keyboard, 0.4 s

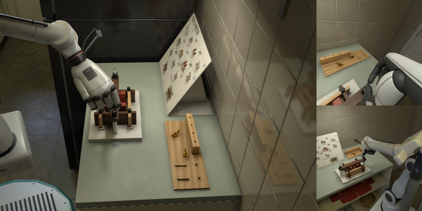R -134 793 984, 25 95 18, 57 0 -82, 0, tips 24 51 155, 26 81 157, 9 62 94, -14 60 83, -31 58 76. Base. Camera 950, 2 62 78, 100 -3 0

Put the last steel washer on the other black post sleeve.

> d1 f1 s1 middle 0 1 1 ring 0 -1 1 little 1 -1 2
